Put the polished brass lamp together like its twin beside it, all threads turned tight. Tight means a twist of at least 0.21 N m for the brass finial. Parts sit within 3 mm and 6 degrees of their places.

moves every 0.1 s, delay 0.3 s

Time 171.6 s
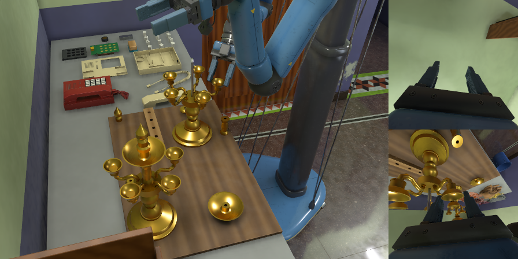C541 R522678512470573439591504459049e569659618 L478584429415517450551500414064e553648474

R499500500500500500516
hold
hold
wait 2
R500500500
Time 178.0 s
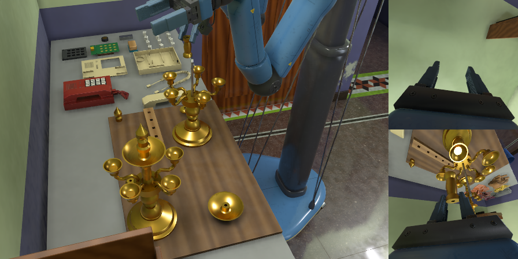C541 R495648530471576442589500455031e559660600 L477584429415517450551500414064e553648474

R505488474500505500500
R504498484500503500500
R502501493
hold
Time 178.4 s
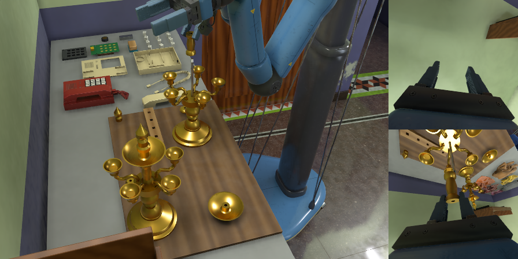C541 R498637513464575445584500445031e548658584 L478585429415517450551500414064e553648474

hold
hold
hold
R501501500
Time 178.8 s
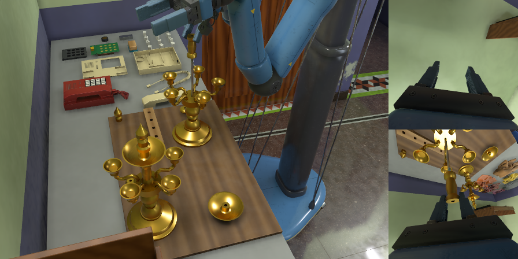C541 R499637510463575446583500444031e548657581 L478584429415517450551500414064e553648474

R501504501
R501505502
R501505502
R501504501
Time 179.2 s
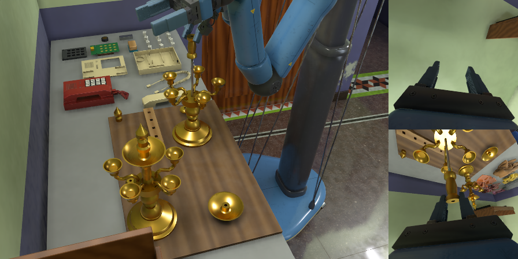C541 R499638510463575446583500444031e548657581 L478585429415517450551500414064e553648474

R500504500
R500505500
R500505500
R501505501
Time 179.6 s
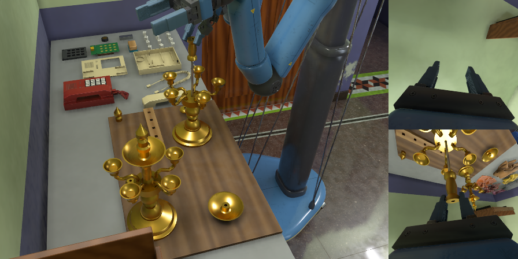C541 R499640510463575445583500444031e549658584 L478584429415517450551500414064e553648474

R501505501
R500505501
R500507500
R500499500
